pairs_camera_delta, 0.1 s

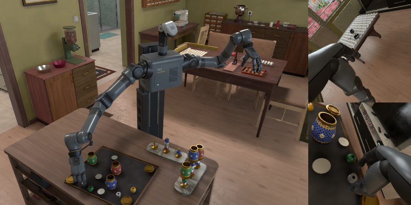R -377 409 1266, -1 88 48, 31 46 -83, 20, tips 17 21 123, 26 71 125, 6 44 75, -13 41 66. L 642 -235 1626, -2 87 49, -49 -43 76, 96, tips 17 13 122, 29 -106 123, 6 -107 125, -18 -107 121. Camera 1020, 2 -87 -49

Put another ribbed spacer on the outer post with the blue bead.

R: position x=+0 y=+13 z=+7 rotation rx=-0.1 ry=+0.0 rz=+0.0 grip=-1 thumb thumb_x=+0 thumb_y=+0 thumb_z=+0 index index_x=-1 index_y=+0 index_z=+0 middle middle_x=+0 middle_y=+0 middle_z=+0 ring ring_x=+0 ring_y=+0 ring_z=+0 | L: position x=+0 y=+0 z=+0
